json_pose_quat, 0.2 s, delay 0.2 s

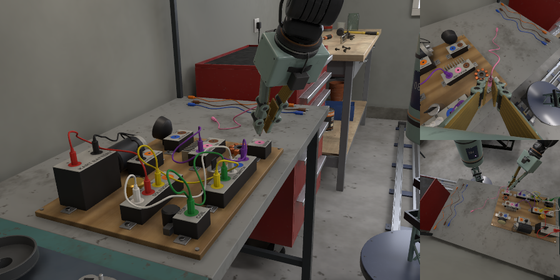R 715 168 103, 10 -54 -84, -99 -14 -3, 11. Base. Camera 1008 1030 397, -17 -92 -34, -98 20 -5
{"arm": {"position": [0.715, 0.168, 0.103], "rotation": [0.177, 0.721, -0.632, 0.222], "gripper": 0.011}, "base": [0.000, 0.000, 0.000]}

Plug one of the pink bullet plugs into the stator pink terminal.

{"arm": {"position": [0.715, 0.169, 0.088], "rotation": [0.180, 0.720, -0.631, 0.224], "gripper": 0.000}}
